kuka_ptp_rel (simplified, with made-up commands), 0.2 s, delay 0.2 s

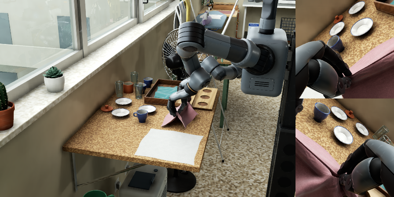R joints 15 43 -58 141 -1 -92 69, 398 -64 73, 1 2 -100, 100 7 1, 0, tips 17 46 120, 24 56 126, 6 55 124, -13 48 121. L joints 106 61 -117 136 -139 59 -66, 407 101 75, 2 -3 -100, -100 4 -2, 0, tips 17 -42 121, 24 -56 123, 6 -58 124, -13 -53 121. Torso joints 736. Base. Camera 91 1618 794, 27 -88 -39, -96 -29 0

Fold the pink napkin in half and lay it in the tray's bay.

R: PTP_REL {A1 1.38, A2 -0.72, A3 1.94, A4 1.08, A5 2.27, A6 -2.44, A7 -0.86}
L: PTP_REL {A1 2.51, A2 1.98, A3 0.40, A4 0.53, A5 3.64, A6 -0.70, A7 -2.66}
L: SET_thumb({thumb_x -0.3, thumb_y -1.4, thumb_z -0.1})
